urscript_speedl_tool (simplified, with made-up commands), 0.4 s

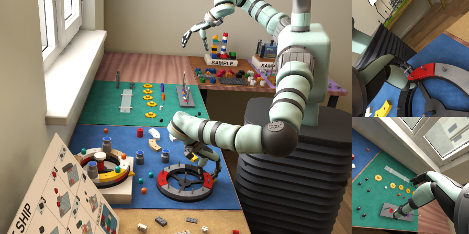R 112 372 1479, 0 100 0, -96 0 26, 81, tips 13 -10 103, 18 89 104, 3 90 105. L 153 651 945, -1 100 -1, -97 -2 -26, 20, tips 13 -23 104, 18 -56 105, 3 -56 105. Base. Camera 1428, 3 43 90, 100 -8 0

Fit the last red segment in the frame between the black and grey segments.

right: speedl(in_tool([0.000, 0.000, 0.000, 0.00, 0.00, 0.00]), a=5)
right: rq_move(0)
right: set_thumb([0.000, 0.000, 0.000])
right: set_index([0.000, 0.000, 0.000])
right: set_middle([0.000, 0.000, 0.000])
left: speedl(in_tool([0.001, -0.001, 0.008, 0.01, 0.00, 0.00]), a=5)
left: rq_move(174)
left: set_thumb([-0.003, 0.035, 0.008])
left: set_index([0.002, -0.026, 0.005])
left: set_middle([-0.001, -0.022, 0.005])
set_base([0.000, 0.000, 0.000])
